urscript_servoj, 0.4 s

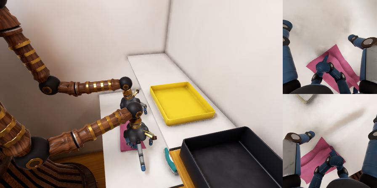R joints -5 6 -8 90 0 -92 -159, 588 -136 832, 6 0 -100, -99 13 -6, 69, tips 0 -79 181, 153 0 150, 0 10 179, 26 0 114. L joints -24 10 11 85 -3 -85 -171, 641 99 832, 16 -2 -99, 99 -6 16, 81, tips 0 91 179, 139 0 161, 0 -10 179, 26 0 113. Torso joints 578. Camera 395 -660 1615, 30 75 -59, 94 -35 3
servoj([-0.0817, 0.0965, -0.1451, 1.5790, -0.0041, -1.6140, -2.7829]) # right
rq_move(164) # right
set_thumb([0.000, -0.079, 0.181]) # right
set_index([0.153, 0.000, 0.150]) # right
set_middle([0.000, 0.010, 0.179]) # right
set_ring([0.026, 0.000, 0.114]) # right
servoj([-0.4212, 0.1693, 0.1901, 1.4845, -0.0503, -1.4874, -2.9759]) # left
rq_move(149) # left
set_thumb([0.000, 0.091, 0.179]) # left
set_index([0.139, 0.000, 0.161]) # left
set_middle([0.000, -0.010, 0.179]) # left
set_ring([0.026, 0.000, 0.113]) # left
set_torso([0.578])

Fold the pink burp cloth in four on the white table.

servoj([-0.0810, 0.0900, -0.1487, 1.5875, -0.0356, -1.5330, -2.7806]) # right
rq_move(150) # right
set_thumb([0.000, -0.090, 0.178]) # right
set_middle([0.000, 0.009, 0.178]) # right
set_ring([0.025, 0.000, 0.114]) # right
servoj([-0.4209, 0.1584, 0.1839, 1.4918, -0.0600, -1.3964, -2.9687]) # left
set_index([0.140, 0.000, 0.160]) # left
set_ring([0.025, 0.000, 0.113]) # left
